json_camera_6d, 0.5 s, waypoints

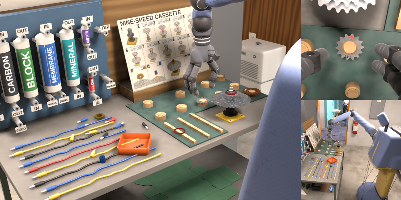R 210 -54 1593, 6 92 40, -83 27 -50, 73, tips 0 -48 176, 15 47 178, -15 47 178. Camera 1521, -5 -91 -41
{"arm": {"position": [0.210, -0.054, 1.593], "rotation": [0.561, 0.298, -0.772, -0.825, 0.271, -0.495], "gripper": 0.073, "thumb": [0.000, -0.048, 0.176], "index": [0.015, 0.047, 0.178], "middle": [-0.015, 0.047, 0.178]}}

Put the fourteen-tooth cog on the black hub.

{"arm": {"position": [0.209, -0.047, 1.598], "rotation": [0.562, 0.307, -0.769, -0.826, 0.269, -0.496], "gripper": 0.069, "thumb": [0.000, -0.042, 0.176], "index": [0.015, 0.040, 0.178], "middle": [-0.015, 0.040, 0.178]}}
